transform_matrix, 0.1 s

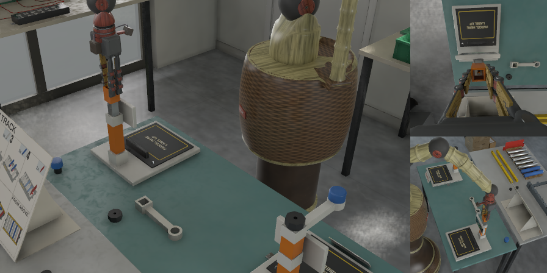R 638 -31 309, -1 0 -100, -45 89 0, 35. Base. Camera 757 1409 1050, -24 -80 -55, -96 28 1
matrix: -0.895 -0.446 -0.006 0.638 -0.446 0.895 0.001 -0.031 0.005 0.004 -1.000 0.309; gripper: 0.035
base: 0.000 0.000 0.000

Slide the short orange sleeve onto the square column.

matrix: -0.895 -0.447 -0.003 0.638 -0.447 0.895 0.001 -0.031 0.002 0.002 -1.000 0.281; gripper: 0.000
